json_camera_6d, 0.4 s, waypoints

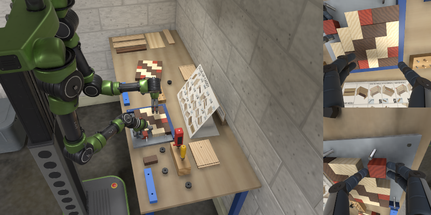R -108 161 1696, 15 49 86, -95 30 -1, 42, tips 0 -30 146, 12 29 146, -12 29 147. L -42 -14 1755, 0 72 70, -1 -70 72, 96, tips 0 57 145, 12 -56 147, -12 -56 147. Base. Camera 1345, 0 -72 -69
{"right": {"position": [-0.108, 0.161, 1.696], "rotation": [0.265, 0.816, -0.514, -0.953, 0.303, -0.011], "gripper": 0.042, "thumb": [0.000, -0.030, 0.146], "index": [0.012, 0.029, 0.146], "middle": [-0.012, 0.029, 0.147]}, "left": {"position": [-0.042, -0.014, 1.755], "rotation": [-1.000, 0.012, -0.008, -0.014, -0.696, 0.718], "gripper": 0.096, "thumb": [0.000, 0.057, 0.145], "index": [0.012, -0.056, 0.147], "middle": [-0.012, -0.056, 0.147]}, "base": [0.000, 0.000, 0.000]}

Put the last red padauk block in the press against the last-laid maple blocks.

{"right": {"position": [-0.074, 0.149, 1.703], "rotation": [0.289, 0.812, -0.508, -0.933, 0.357, 0.041], "gripper": 0.048, "thumb": [0.000, -0.033, 0.146], "index": [0.012, 0.031, 0.146], "middle": [-0.012, 0.032, 0.147]}, "left": {"position": [-0.042, -0.014, 1.755], "rotation": [-1.000, 0.013, -0.008, -0.014, -0.696, 0.718], "gripper": 0.095, "thumb": [0.000, 0.057, 0.145], "index": [0.012, -0.056, 0.146], "middle": [-0.012, -0.056, 0.147]}, "base": [0.000, 0.000, 0.000]}
